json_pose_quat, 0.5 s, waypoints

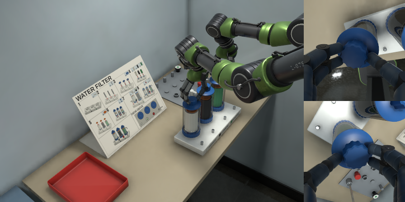R 689 -193 1025, 13 15 -98, 61 77 20, 39, tips 0 -28 146, 12 28 147, -12 28 147. L 659 23 1023, 6 20 -98, -25 -95 -21, 34, tips 0 27 145, 12 -25 147, -12 -24 147. Base. Camera 7 790 1774, 61 -52 -60, -68 -73 -6
{"right": {"position": [0.689, -0.193, 1.025], "rotation": [0.036, 0.328, 0.939, 0.095], "gripper": 0.039, "thumb": [0.000, -0.028, 0.146], "index": [0.012, 0.028, 0.147], "middle": [-0.012, 0.028, 0.147]}, "left": {"position": [0.659, 0.023, 1.023], "rotation": [0.102, -0.986, 0.129, -0.015], "gripper": 0.034, "thumb": [0.000, 0.027, 0.145], "index": [0.012, -0.025, 0.147], "middle": [-0.012, -0.024, 0.147]}, "base": [0.000, 0.000, 0.000]}

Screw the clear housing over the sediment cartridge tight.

{"right": {"position": [0.689, -0.189, 1.023], "rotation": [0.078, 0.773, 0.627, 0.066], "gripper": 0.017, "thumb": [0.000, -0.003, 0.137], "index": [0.012, 0.011, 0.142], "middle": [-0.012, 0.009, 0.142]}, "left": {"position": [0.658, 0.025, 1.020], "rotation": [0.075, -0.766, 0.635, -0.064], "gripper": 0.017, "thumb": [0.000, 0.006, 0.137], "index": [0.012, -0.008, 0.141], "middle": [-0.012, -0.007, 0.142]}, "base": [0.000, 0.000, 0.001]}
